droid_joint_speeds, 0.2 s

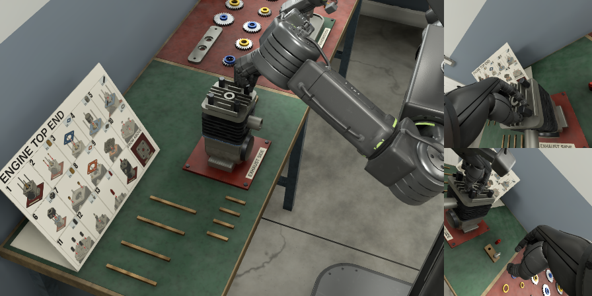R joints 129 81 -125 128 75 -58 36, 455 -289 1072, 0 0 -100, 97 26 0, 15, tips 13 20 104, 13 58 105, 5 37 62, -8 34 55, -18 33 50. L joints 116 -8 -117 90 82 -81 122, 500 -82 1042, 3 3 -100, -90 -44 -3, 0, tips 2 -29 104, 24 -46 106, 6 -38 58, -8 -34 53, -18 -35 47. Torso joints 759. Base. Camera 150 930 1954, 26 -63 -73, -92 -38 1

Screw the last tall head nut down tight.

[0.00, -0.01, 0.00, 0.00, 0.00, 0.00, 0.01, 0.82, 0.000, 0.000, 0.000, 0.000, 0.000, 0.000, 0.000, 0.000, 0.000, 0.000, 0.000, 0.000, 0.000, 0.000, 0.000, 0.00, 0.01, 0.00, 0.01, -0.01, 0.01, 0.01, 0.92, 0.023, 0.018, 0.000, -0.023, -0.017, 0.002, 0.000, 0.000, 0.000, 0.000, 0.000, 0.000, 0.000, 0.000, 0.000, 0.000, 0.000, 0.000, 0.00]
